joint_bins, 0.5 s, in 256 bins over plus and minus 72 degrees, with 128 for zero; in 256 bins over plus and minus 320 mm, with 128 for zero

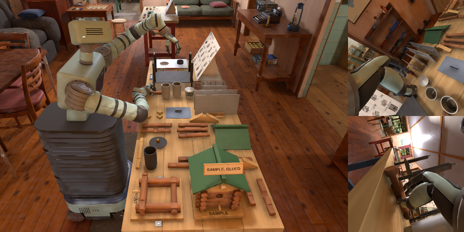R joints 77 1 -84 86 -1 -46 62, 400 301 20, 54 44 -72, -1 86 51, 19, tips 13 24 104, 17 56 106, 4 54 105. L joints 98 81 -46 110 121 -103 71, 531 231 330, 0 0 -100, -96 26 0, 33, tips 13 -17 105, 18 -62 105, 4 -62 105. Torso joints 150. Base. Camera 515 -1144 836, 1 82 -58, 100 -2 0

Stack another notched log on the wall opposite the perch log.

125 129 128 135 129 122 128 48 128 126 128 128 129 128 128 129 128 128 128 128 128 128 128 128 106 128 128 128 128 128 128 128 128 128 128 128 128 128
